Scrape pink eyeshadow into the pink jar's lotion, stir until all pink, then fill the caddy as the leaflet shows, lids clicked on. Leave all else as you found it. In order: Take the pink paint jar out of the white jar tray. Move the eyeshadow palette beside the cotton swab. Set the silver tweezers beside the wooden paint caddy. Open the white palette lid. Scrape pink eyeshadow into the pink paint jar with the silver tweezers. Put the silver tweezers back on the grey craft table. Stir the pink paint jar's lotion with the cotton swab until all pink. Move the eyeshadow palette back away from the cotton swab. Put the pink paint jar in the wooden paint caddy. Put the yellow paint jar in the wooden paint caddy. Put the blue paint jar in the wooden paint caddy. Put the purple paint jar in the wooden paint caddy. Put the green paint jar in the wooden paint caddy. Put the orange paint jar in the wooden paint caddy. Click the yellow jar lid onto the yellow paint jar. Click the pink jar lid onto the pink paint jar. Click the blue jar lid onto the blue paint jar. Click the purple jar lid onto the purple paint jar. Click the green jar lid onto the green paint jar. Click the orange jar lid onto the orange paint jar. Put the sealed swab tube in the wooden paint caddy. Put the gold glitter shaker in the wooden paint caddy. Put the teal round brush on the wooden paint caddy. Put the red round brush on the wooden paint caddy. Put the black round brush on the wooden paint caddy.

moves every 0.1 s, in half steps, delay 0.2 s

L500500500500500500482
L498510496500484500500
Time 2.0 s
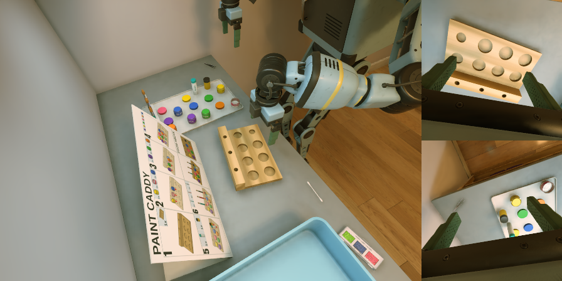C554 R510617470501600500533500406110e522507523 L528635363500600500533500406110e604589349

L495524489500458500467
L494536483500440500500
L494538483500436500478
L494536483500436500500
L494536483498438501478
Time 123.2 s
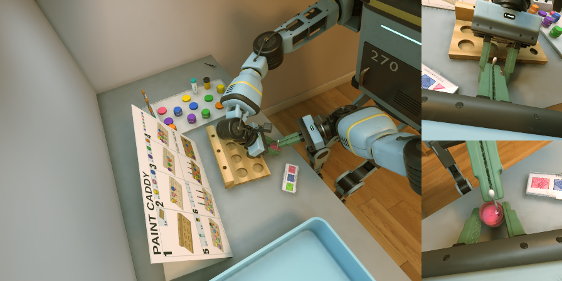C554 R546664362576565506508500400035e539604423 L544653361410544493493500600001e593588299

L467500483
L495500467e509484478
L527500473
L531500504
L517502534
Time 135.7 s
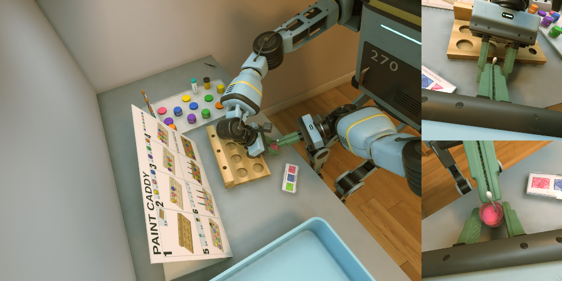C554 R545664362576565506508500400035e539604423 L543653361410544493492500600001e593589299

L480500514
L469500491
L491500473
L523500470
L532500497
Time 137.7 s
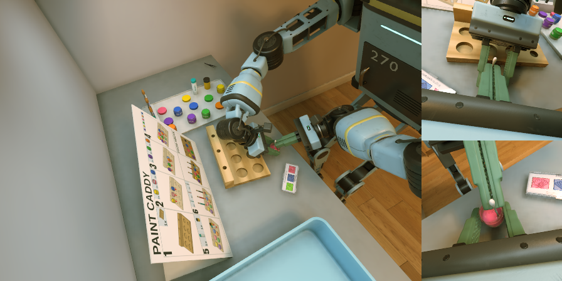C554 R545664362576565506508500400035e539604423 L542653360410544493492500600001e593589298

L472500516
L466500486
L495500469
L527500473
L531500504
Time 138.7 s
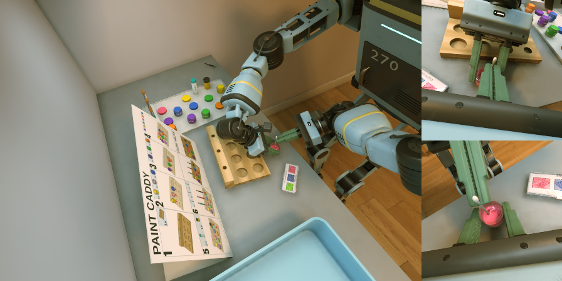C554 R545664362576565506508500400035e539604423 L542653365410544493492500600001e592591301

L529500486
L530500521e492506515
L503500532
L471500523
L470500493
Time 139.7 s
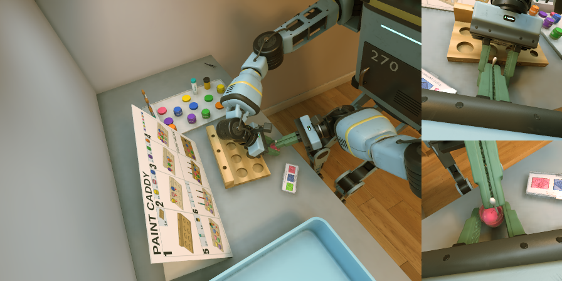C554 R545664362576565506508500400035e539604423 L543653360410544493492500600001e594589298

L469500509
L471500479
L502500468e509486478
L529500479
L523500506
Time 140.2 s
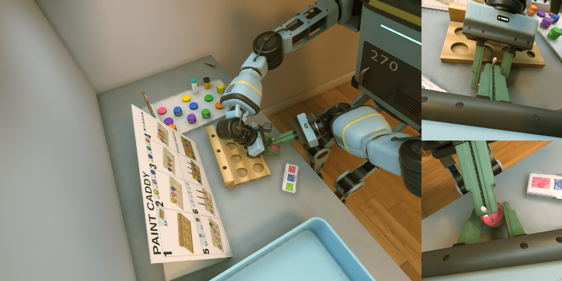C554 R545664362576565506508500400035e539604423 L540653362410544493492500600001e593590300

L505502527
L496500524
hold
hold
hold
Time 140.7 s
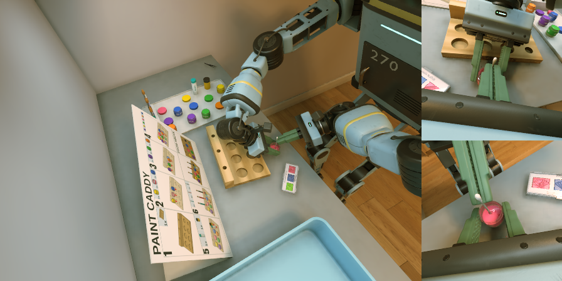C554 R545664362576564506508500400035e539604423 L543653364410544493492500600001e592591301

L485500496
L474500493
L489500479
L512500471
L527500495
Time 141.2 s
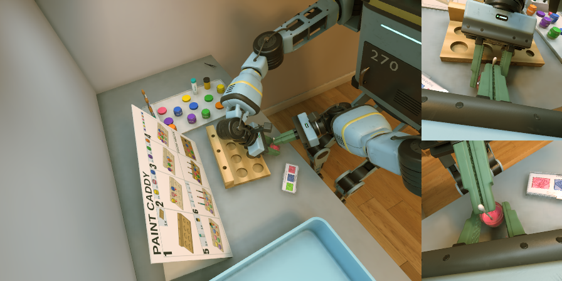C554 R545664362576565506508500400035e539604423 L540653363410544493492500600001e592590300

L526500525
L496500533
L466500517
L473500487e500486496
L495500464
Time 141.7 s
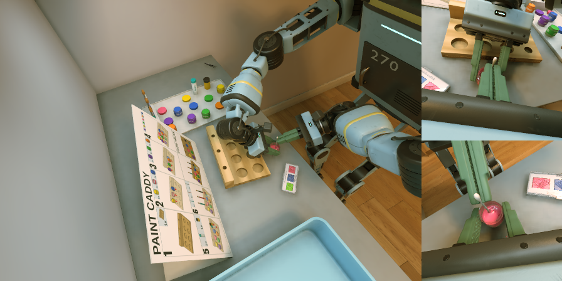C554 R545664362576565506508500400035e539604423 L542653365410544493492500600001e593591300

L522500478
L537500506
L513500527
L482500531
L469500505
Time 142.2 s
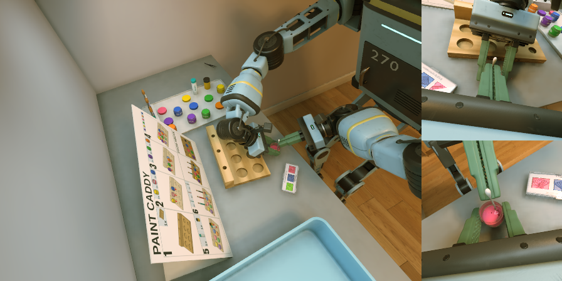C554 R546664362576564506508500400035e539604423 L545653362410544493493500600001e594590298

L476500474
L506500468
L535500485
L526500516e495506512
L501500538e484506535
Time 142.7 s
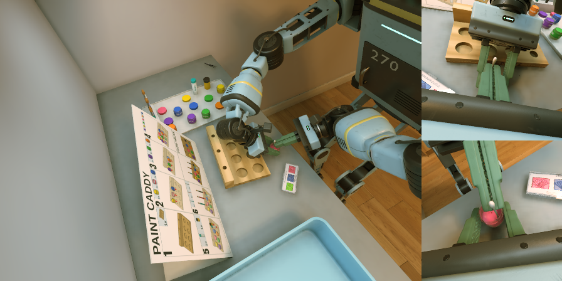C554 R545664362576564506508500400035e539604423 L542653360410544493492500600001e594590298

L477500521
L466500490
L489500470
L521500470
L531500500
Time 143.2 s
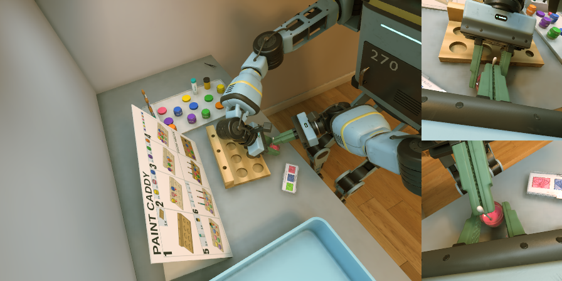C554 R545664362576565506508500400035e539604423 L539653363410544493492500600001e592590301

L521500528
L490500530
L465500511
L476500483
L502500463
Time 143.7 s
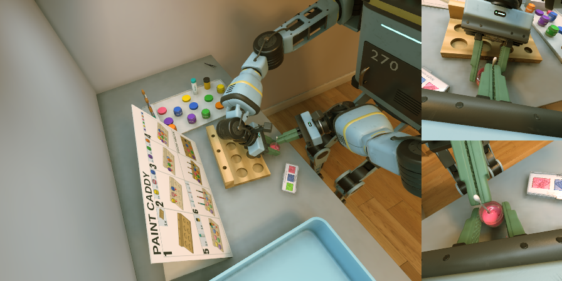C554 R545664362576565506508500400035e539604423 L542653365410544493492500600001e593591301

L526500480e506494486
L533500512
L507500532
L477500530
L470500497
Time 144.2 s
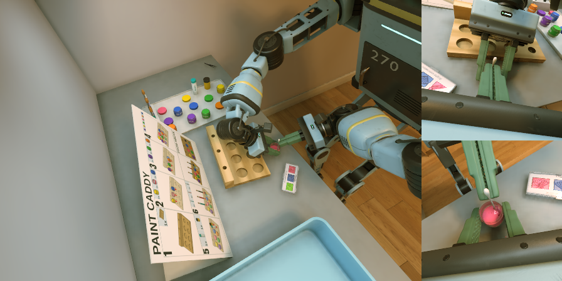C554 R546664362576565506508500400035e539604423 L545653362410544493493500600001e593590298

L482500469
L512500470
L536500491
L523500520
L496500536
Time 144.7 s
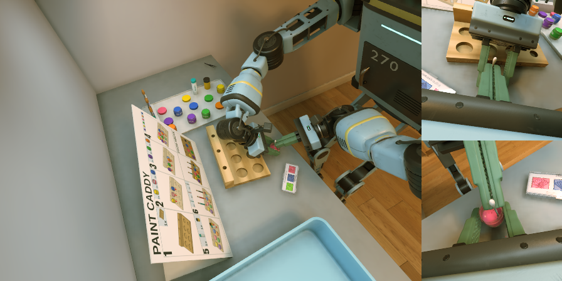C554 R545664362576565506508500400035e539604423 L542653360410544493492500600001e594590298

L472500516
L468500485
L495500469e507486479
L525500474
L530500505
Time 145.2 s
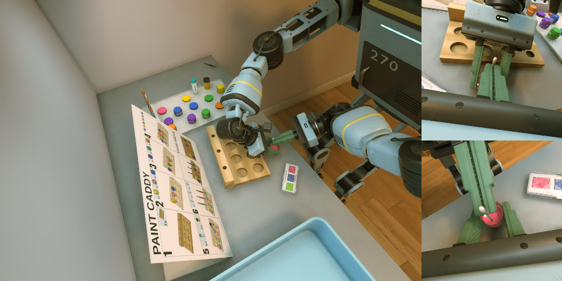C554 R545664362576564506508500400035e539604423 L539653362410544493492500600001e593591300

L516500532
L492500524
L473500500
L479500493
hold
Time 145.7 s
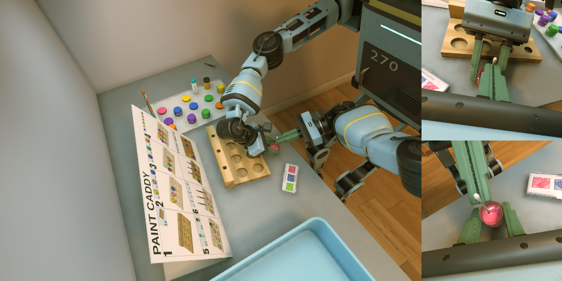C554 R545664362576565506508500400035e539604423 L542653364410544493492500600001e593591300

L498500501
hold
hold
hold
L504500485
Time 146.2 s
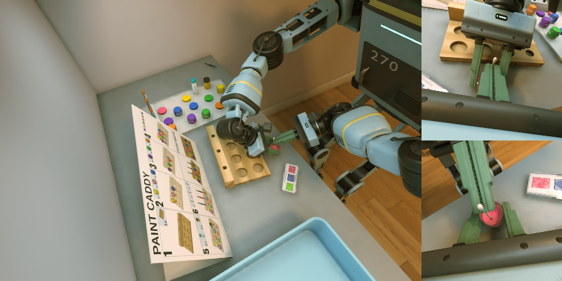C554 R545664362576565506508500400035e539604423 L540653363410544493492500600001e593591300

L510500475
L523500493
L529500517
L501500529
L471500521
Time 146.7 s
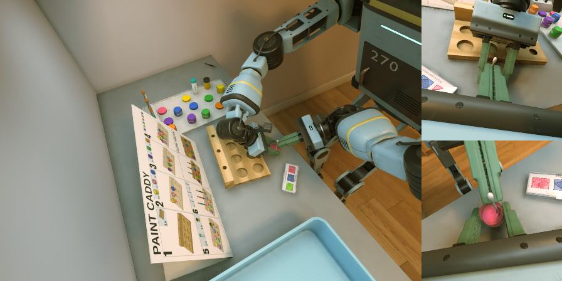C554 R545664362576565506508500400035e539604423 L544653361410544493493500600001e594591297

L470500493e498488501
L489500465e509482478
L518500473
L536500500
L519500524
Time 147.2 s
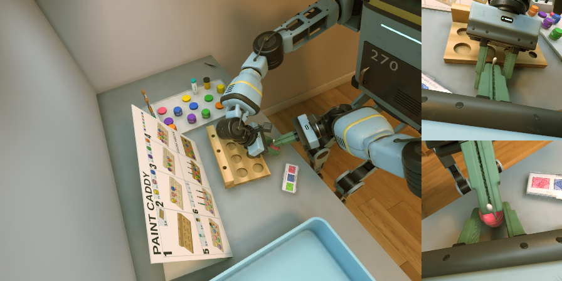C554 R545664362576565506508500400035e539604423 L540653360410544493492500600001e593590299

L488500535
L470502511
L471500479
L501500466
L529500479
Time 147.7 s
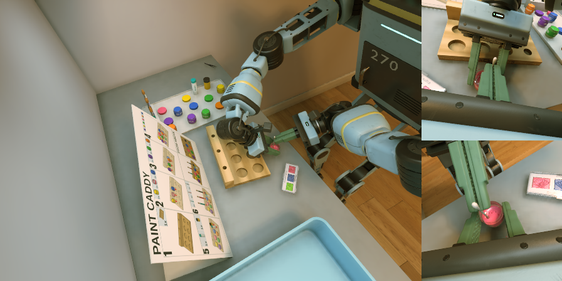C554 R545664362576564506508500400035e539604423 L540653364410544493492500600001e592591301

L530500510
L509500536
L479500526
L463500498e494488505
L484500472
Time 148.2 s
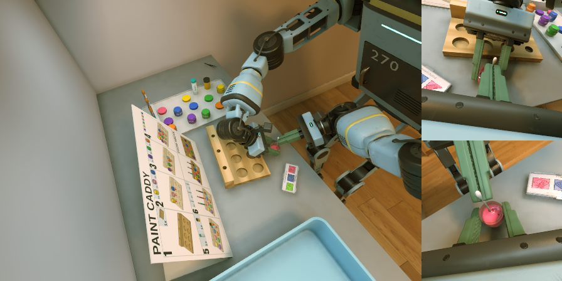C554 R545664362576565506508500400035e539604423 L544653365410544493493500600001e593592300

L514500466
L530500492
L528500524
L498500532
L467500519
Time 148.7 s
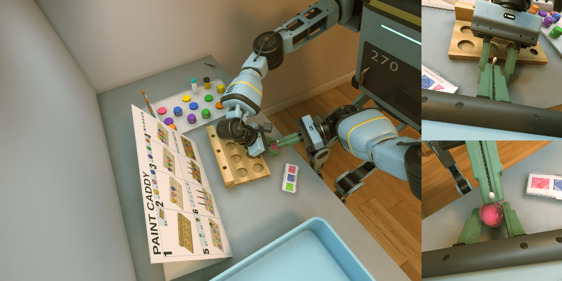C554 R546664362576565506508501400035e539604423 L544653361410544493492500600001e594591297

L471500488
L495500462
L523500475
L537500506e499502503
L513500530
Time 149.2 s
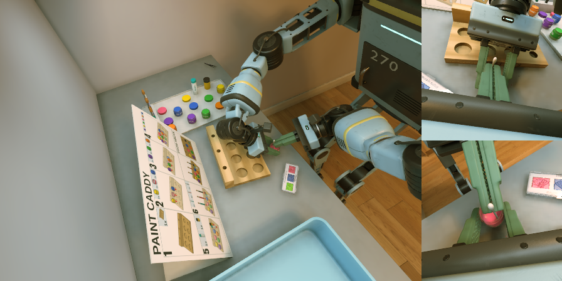C554 R545664362576565506508500400035e539604423 L541653360410544493492500600001e594591298

L481500534
L470500504
L477500471
L506500468
L533500486
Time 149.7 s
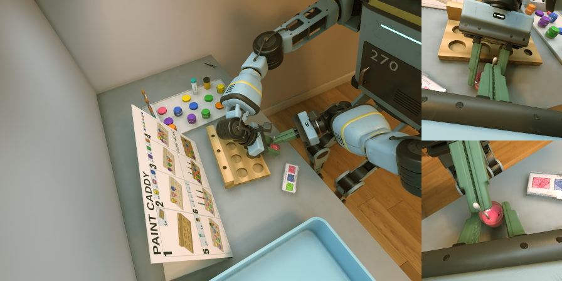C554 R545664362576564506508500400035e539604423 L540653363410544493492500600001e592591301

L526500516
L501500538
L477500521
L466500490
L489500470
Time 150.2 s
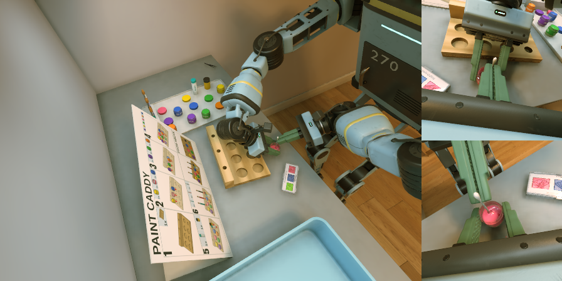C554 R545664362576565506508500400035e539604423 L543653365410544493493500600001e593592300

L521500470e511488477
L530500498
L521500529
L491500531
L466500513
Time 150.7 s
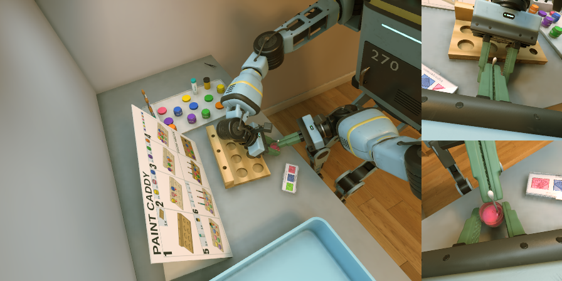C554 R546664362576565506508501400035e539603423 L544653362410544493492500600001e594591297

L479500488
L504500471
L509500478
hold
hold
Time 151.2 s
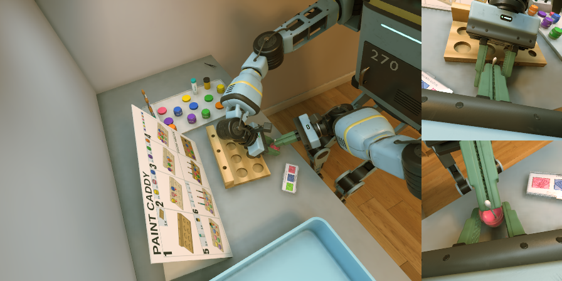C554 R545664362576564506508500400035e539604423 L541653361410544493492500600001e594591298

hold
L503500501
L514500506
L522500513
L504500522
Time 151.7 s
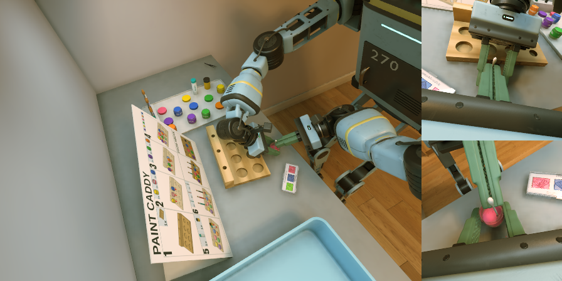C554 R545664362576565506508500400035e539604423 L542653361410544493492500600001e594591298

L479500524
L471500496
L484500468
L512500470
L536500491e503498492
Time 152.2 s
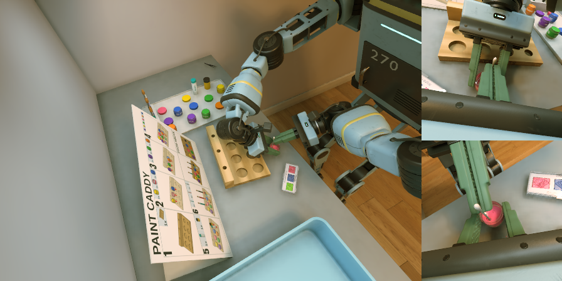C554 R545664362576565506508500400035e539604423 L540653363410544493492500600001e593592300

L524500521
L495500538
L471500514
L467500483
L495500469
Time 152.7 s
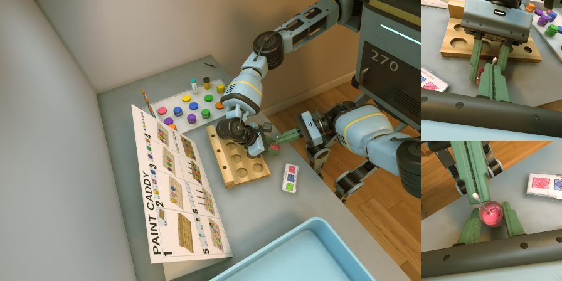C554 R545664362576565506508500400035e539604423 L543653365410544493493500600001e593592300

L528500475
L531500504
L514500533
L483500529
L462500505
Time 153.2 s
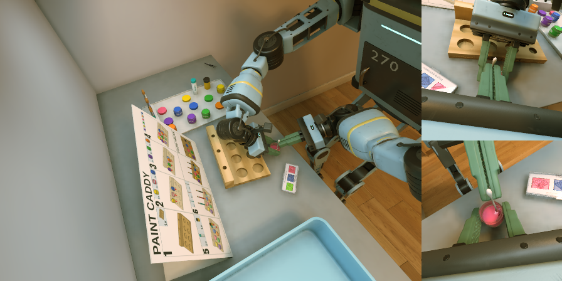C554 R546664362576565506508500400035e539604423 L544653362410544493493500600001e594592297

L479500477e503484487
L511500463
L530500487
L530500519
L501500533
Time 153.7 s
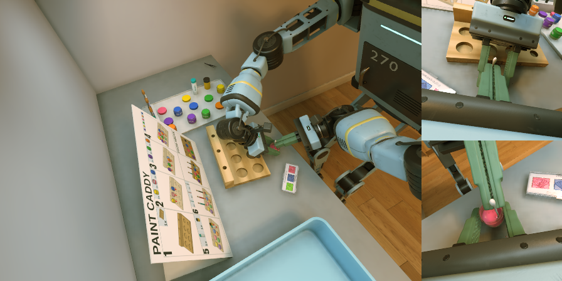C554 R545664362576565506508500400035e539604423 L542653360410544493492500600001e594591297

L471500523
L471500492
L489500465
L518500473
L536500500
